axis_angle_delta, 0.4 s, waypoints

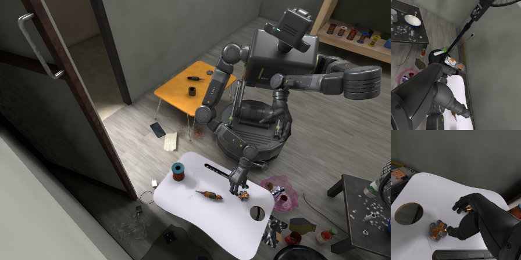R 594 -45 338, 20 20 -96, 82 -58 5, 44, tips 15 17 124, 23 76 125, 6 76 125, -10 40 66, -22 39 59. L 479 15 714, 77 -48 -42, -33 -86 38, 96, tips 15 12 123, 21 -106 124, 4 -106 125, -13 -107 122, -28 -104 102. Camera 1119 -167 1401, -62 -15 -77, -25 97 1

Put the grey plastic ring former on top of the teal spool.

right position: -1.1 3.9 -1.3; rotation: 0.06 0.21 -0.98 11.2; thumb: 0.0 0.0 0.0; index: 0.0 0.0 0.0; middle: 0.0 0.0 0.0; ring: 0.0 0.0 0.0; little: 0.0 0.0 0.0
left position: 0.0 0.0 0.0; rotation: -0.09 -1.00 0.01 0.1
